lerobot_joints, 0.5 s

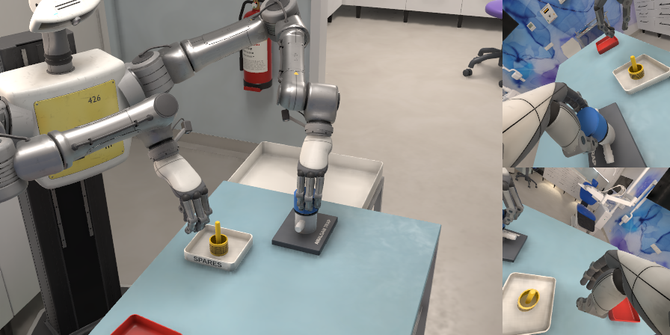R joints 96 37 -69 105 -115 92 -94, 560 32 148, 0 0 -100, 100 0 0, 24, tips 15 30 134, 25 71 135, 6 71 135, -11 71 131. L joints 101 86 -105 114 113 -36 -14, 613 321 106, -1 0 -100, -63 78 1, 50, tips 13 -17 134, 25 -84 135, 6 -84 135, -11 -78 131. Torso joints 626. Base. Camera 1501 -565 911, -67 54 -50, 64 77 -2
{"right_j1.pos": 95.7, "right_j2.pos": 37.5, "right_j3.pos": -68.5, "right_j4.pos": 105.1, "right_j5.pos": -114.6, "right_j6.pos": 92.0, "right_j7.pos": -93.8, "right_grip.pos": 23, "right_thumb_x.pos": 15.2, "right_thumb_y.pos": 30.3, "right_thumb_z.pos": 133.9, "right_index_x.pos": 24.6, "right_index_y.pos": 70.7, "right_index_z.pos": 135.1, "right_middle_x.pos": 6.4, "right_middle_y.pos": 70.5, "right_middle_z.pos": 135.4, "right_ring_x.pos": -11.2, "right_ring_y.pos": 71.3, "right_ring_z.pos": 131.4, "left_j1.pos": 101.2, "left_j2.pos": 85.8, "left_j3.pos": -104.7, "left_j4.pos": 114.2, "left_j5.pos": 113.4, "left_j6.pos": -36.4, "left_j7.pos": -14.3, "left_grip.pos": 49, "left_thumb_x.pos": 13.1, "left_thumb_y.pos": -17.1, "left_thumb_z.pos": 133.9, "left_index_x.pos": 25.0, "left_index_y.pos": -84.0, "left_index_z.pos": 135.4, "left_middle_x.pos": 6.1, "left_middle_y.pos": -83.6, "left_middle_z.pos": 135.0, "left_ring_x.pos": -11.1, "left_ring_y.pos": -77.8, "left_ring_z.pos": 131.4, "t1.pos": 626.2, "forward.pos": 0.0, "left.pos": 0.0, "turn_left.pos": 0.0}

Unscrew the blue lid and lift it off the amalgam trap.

{"right_j1.pos": 95.7, "right_j2.pos": 37.5, "right_j3.pos": -68.5, "right_j4.pos": 105.2, "right_j5.pos": -114.6, "right_j6.pos": 92.0, "right_j7.pos": -93.8, "right_grip.pos": 24, "right_thumb_x.pos": 15.0, "right_thumb_y.pos": 30.3, "right_thumb_z.pos": 133.9, "right_index_x.pos": 25.1, "right_index_y.pos": 70.5, "right_index_z.pos": 135.9, "right_middle_x.pos": 6.4, "right_middle_y.pos": 70.7, "right_middle_z.pos": 135.4, "right_ring_x.pos": -11.2, "right_ring_y.pos": 71.2, "right_ring_z.pos": 131.4, "left_j1.pos": 104.6, "left_j2.pos": 86.5, "left_j3.pos": -115.0, "left_j4.pos": 127.8, "left_j5.pos": 58.1, "left_j6.pos": -43.6, "left_j7.pos": 71.1, "left_grip.pos": 34, "left_thumb_x.pos": 18.1, "left_thumb_y.pos": -65.0, "left_thumb_z.pos": 116.9, "left_index_x.pos": 22.4, "left_index_y.pos": -55.4, "left_index_z.pos": 128.2, "left_middle_x.pos": 6.2, "left_middle_y.pos": -67.6, "left_middle_z.pos": 130.9, "left_ring_x.pos": -11.1, "left_ring_y.pos": -77.8, "left_ring_z.pos": 131.4, "t1.pos": 625.8, "forward.pos": 0.0, "left.pos": -0.2, "turn_left.pos": 0.0}
